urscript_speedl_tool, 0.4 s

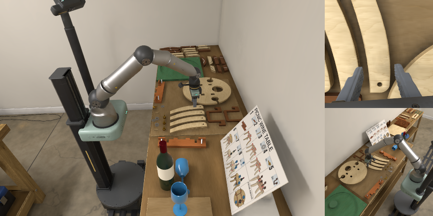R 145 866 1131, 0 100 1, -6 -1 100, 48. Base. Camera 929, -5 62 78, 100 8 0

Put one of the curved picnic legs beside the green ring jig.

speedl(in_tool([0.001, 0.002, 0.083, 0.02, -0.01, 0.00]), a=5)
rq_move(143)
set_base([0.000, 0.000, 0.000])
